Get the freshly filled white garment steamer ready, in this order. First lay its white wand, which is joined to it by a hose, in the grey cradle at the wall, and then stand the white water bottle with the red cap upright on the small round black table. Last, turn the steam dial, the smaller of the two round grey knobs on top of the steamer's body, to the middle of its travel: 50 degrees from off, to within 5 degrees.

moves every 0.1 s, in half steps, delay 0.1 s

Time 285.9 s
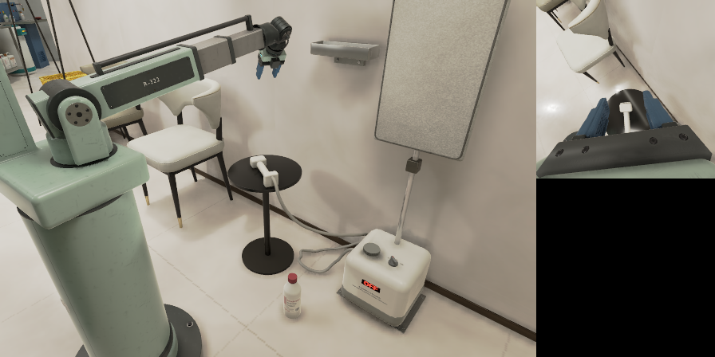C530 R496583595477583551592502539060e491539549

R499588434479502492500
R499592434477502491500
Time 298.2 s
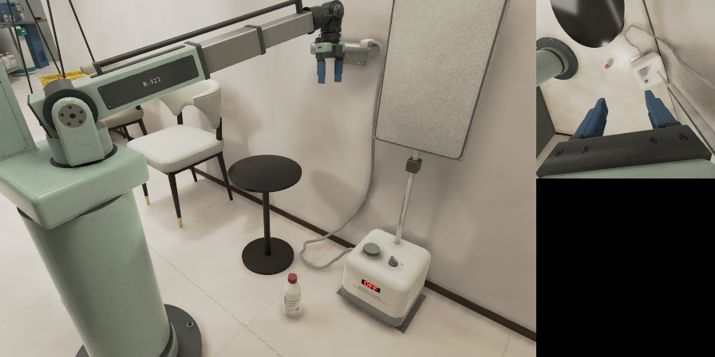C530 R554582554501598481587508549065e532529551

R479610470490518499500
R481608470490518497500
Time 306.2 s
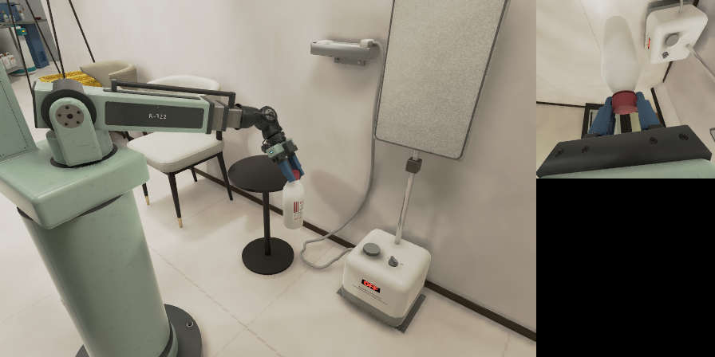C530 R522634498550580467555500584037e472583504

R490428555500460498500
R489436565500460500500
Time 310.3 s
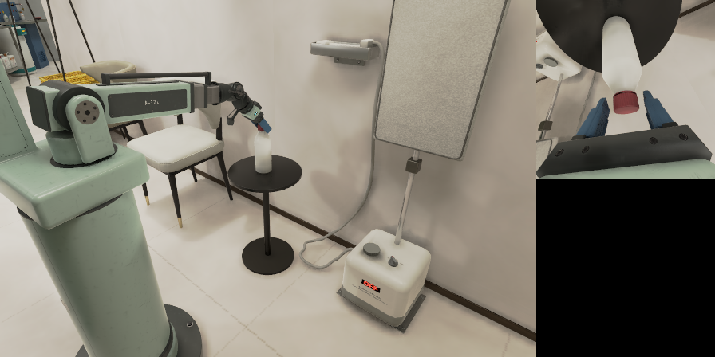C530 R493631587549580535442500581060e450581547

R485454490
R482430480500502500500
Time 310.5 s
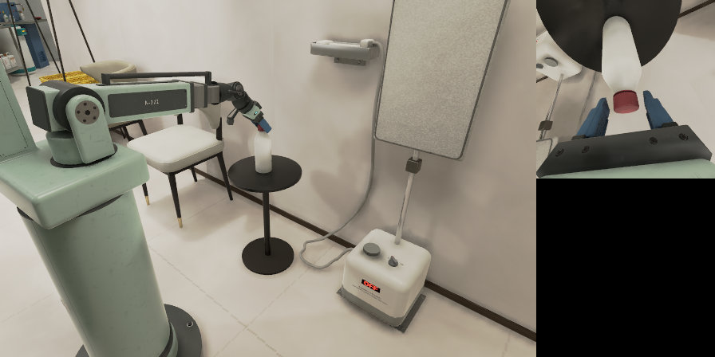C530 R492628586549580535442500581060e449577546

R487418472500504500500
R508432461500506500500
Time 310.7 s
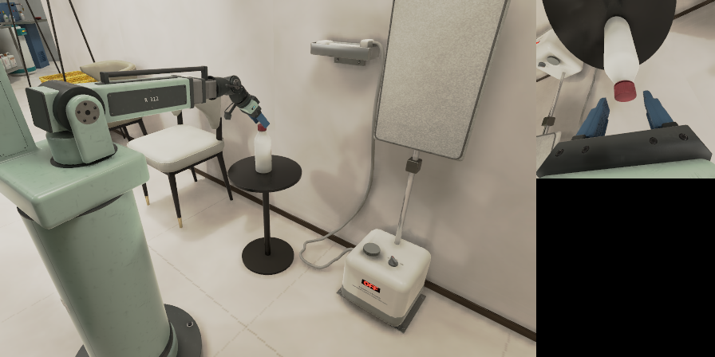C530 R490618583549580534443500582060e447570543

R536458452500508500500
R567490443500508500500
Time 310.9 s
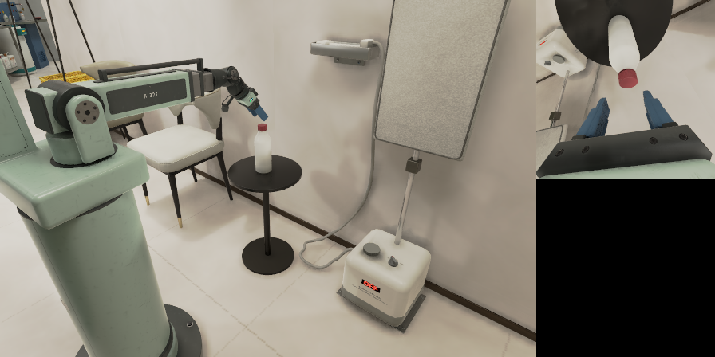C530 R493613578550580533445500584060e449566539

R584512437500508500496
R590532434500508500500
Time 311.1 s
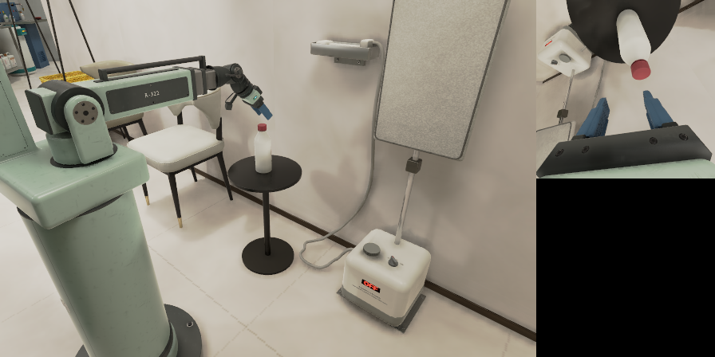C530 R501614572551580532448499585060e456566535

R588544433500508500500
R584554437498508498500
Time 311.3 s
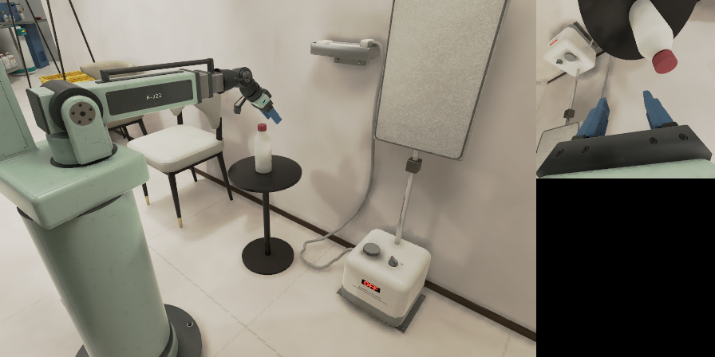C530 R509617566551580531449499586057e463570530

R581562441498508498500
R579568442500508500500
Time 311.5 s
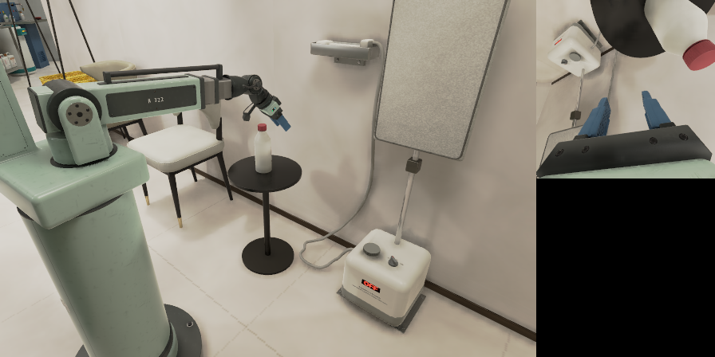C530 R519625558553580529452500588056e470576526

R574570446500508500500
R572572446500508500500
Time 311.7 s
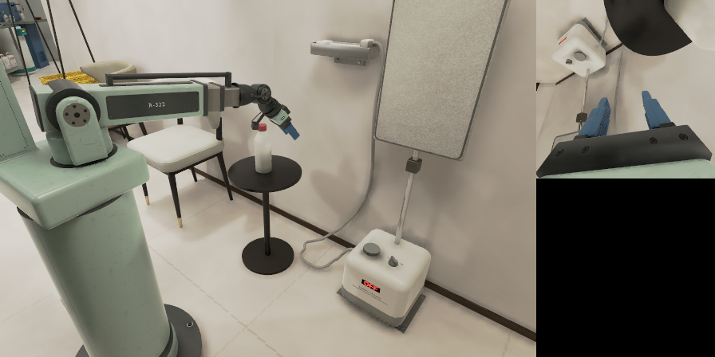C530 R527632553553580528455499589056e477582522

R570574446498508500500
R572574446498508500500
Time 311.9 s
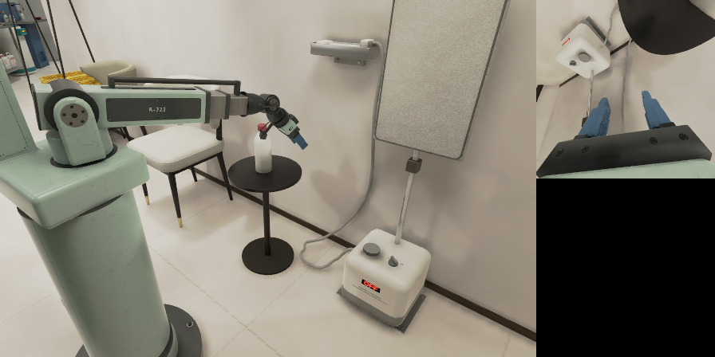C530 R533638548554580527456499590056e483588518

R574574446500508500500
R574574446500508500500
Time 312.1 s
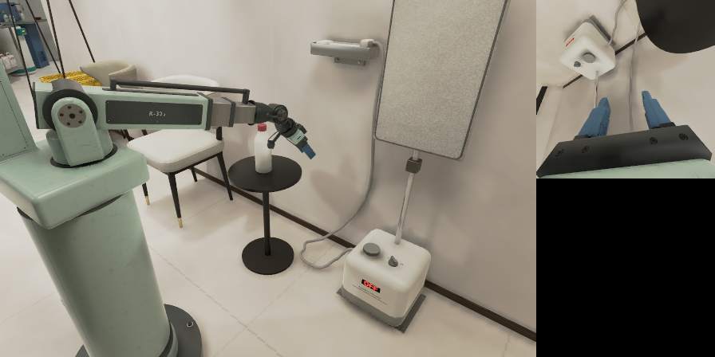C530 R541646543555580525459500591056e490595515

R573576444500508500500
R570572446500508500500
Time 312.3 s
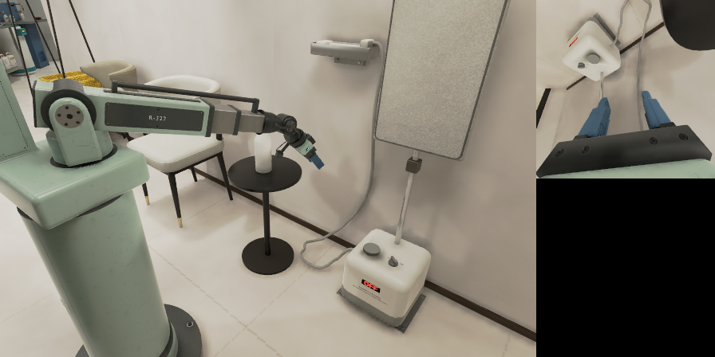C530 R550655536556580523462499592056e497602511

R573574444498510500500
R572572448498508500500
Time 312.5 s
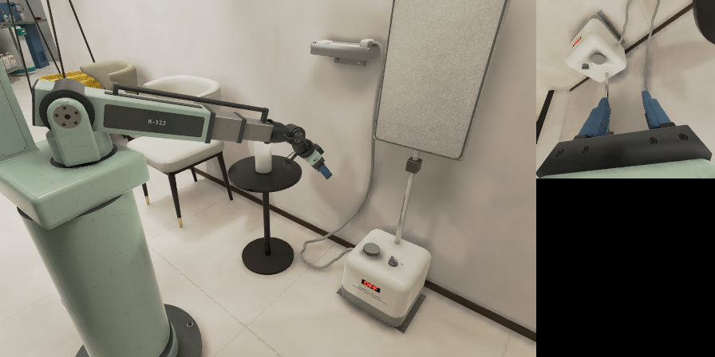C530 R558663530556580521465500594056e504609508

R574572446500508500500
R572572446500508500500
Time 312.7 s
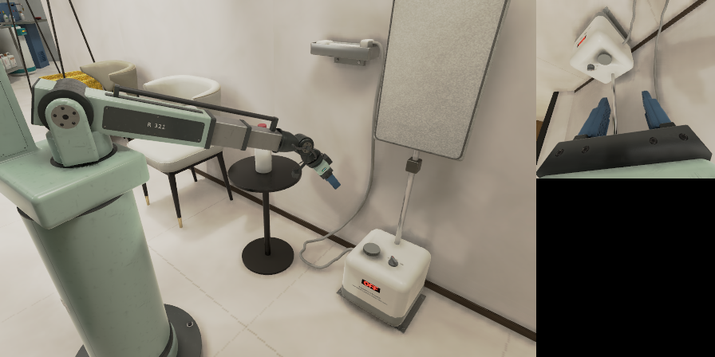C530 R564669526557580520467500594056e511616504

R572574446500508500500
R570574447500508500500
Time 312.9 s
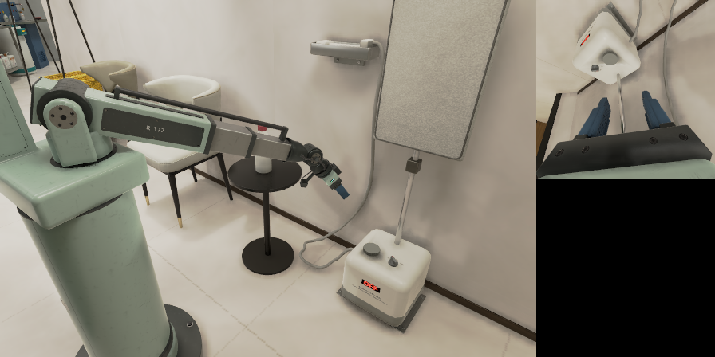C530 R573679519557580518470499595056e519623500

R572574446498508500500
R572576450498508500500
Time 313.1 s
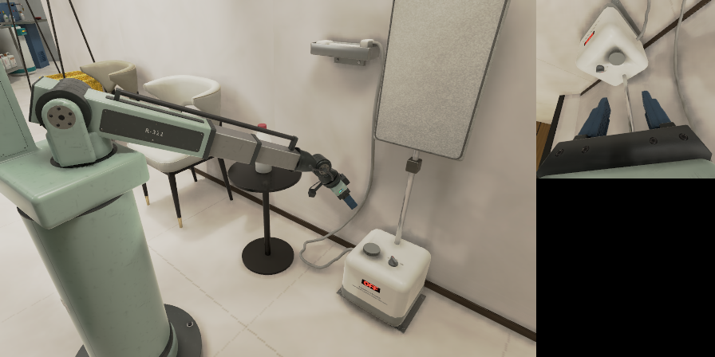C530 R579685514558580517472499596056e526631496

R572576454500508500500
R571580456500508500500
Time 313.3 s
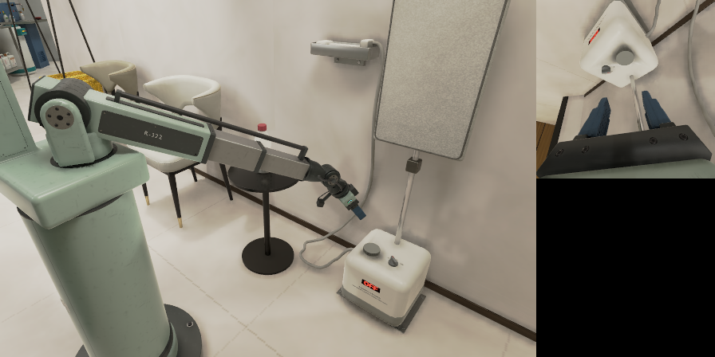C530 R587693509558580515475500597056e533638493

R571584460500508500500
R570588466500508500500
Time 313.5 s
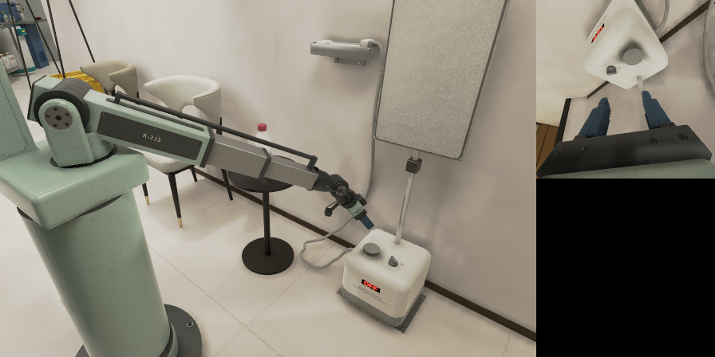C530 R596704503559580513478500598056e541647490

R563588475500508500500
R558584484500508500500
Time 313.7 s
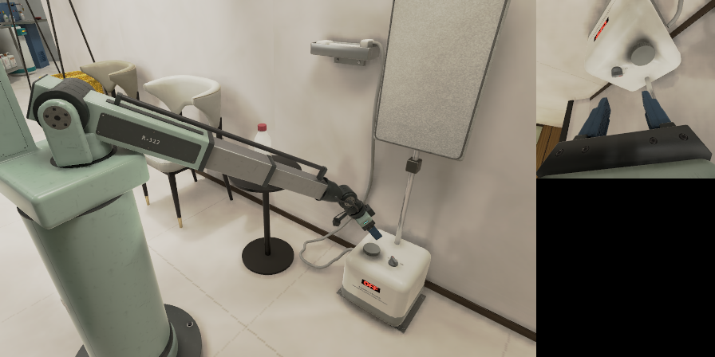C530 R602711501559580512480499598056e548656489

R547572491500506500500
R535554496498504500500
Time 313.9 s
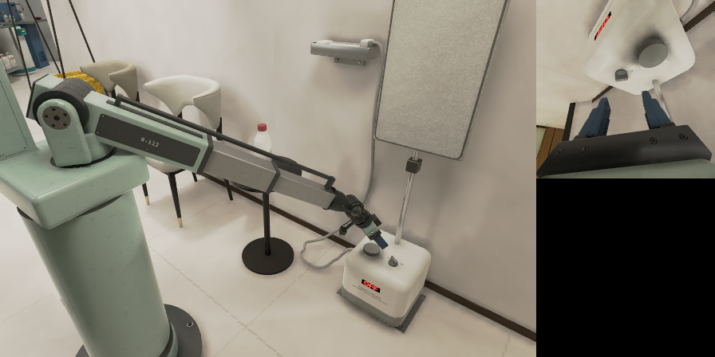C530 R608719500559580511483499599056e553663489

R520530500
R508514501
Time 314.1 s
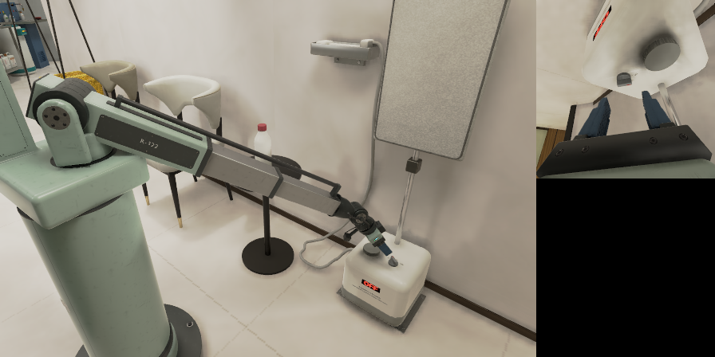C530 R611724499560580509484500599056e556666489

hold
hold
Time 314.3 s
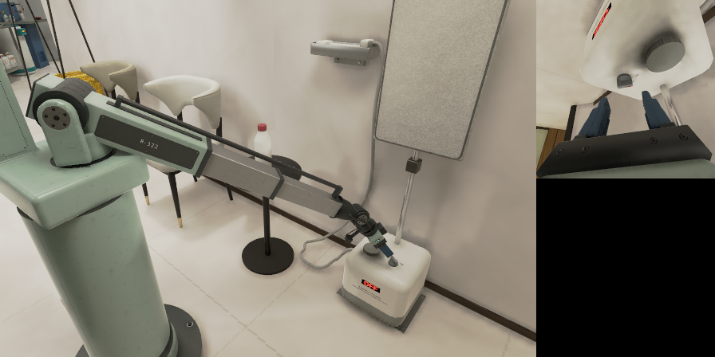C530 R611725499560580509484500599056e556667489

hold
hold
R510514501
